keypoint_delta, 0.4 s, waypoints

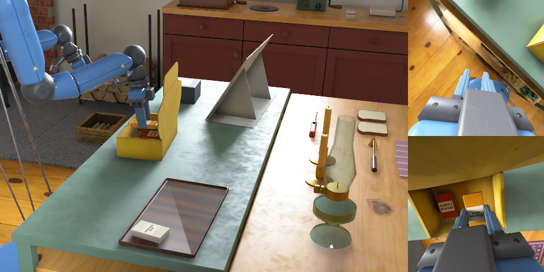R -179 715 1751, 14 99 -3, -17 -1 -98, 39. L -412 700 2061, 41 90 13, 31 0 -95, 30. Base. Camera 819, 1 40 92, 100 -3 0

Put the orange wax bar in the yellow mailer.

R508569540494499463507499539 L500500500 B500500500
